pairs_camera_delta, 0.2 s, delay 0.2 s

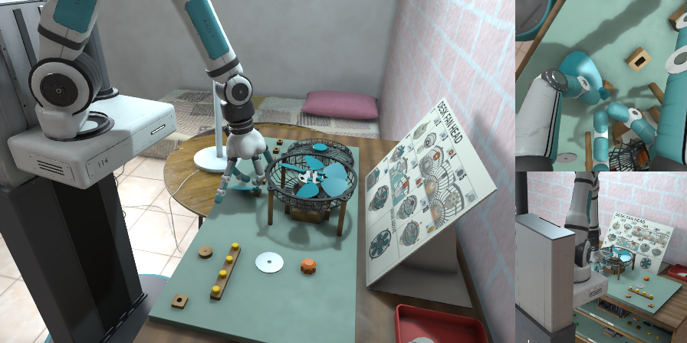R -12 28 937, 17 87 47, 89 7 -46, 15, tips 0 -16 133, 111 -36 131, 9 13 133, -9 12 132, -113 -37 129. Base. Camera 567, 0 -85 -52

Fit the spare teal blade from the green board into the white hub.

position x=+4 y=+7 z=+2 rotation rx=+0.3 ry=-0.6 rz=+0.0 grip=+1 thumb thumb_x=+0 thumb_y=+0 thumb_z=+0 index index_x=+2 index_y=-1 index_z=-2 middle middle_x=+0 middle_y=+0 middle_z=+0 ring ring_x=+0 ring_y=+0 ring_z=+0 little little_x=+0 little_y=+0 little_z=+0 | base forward=+0 left=+0 turn_left=+0.0
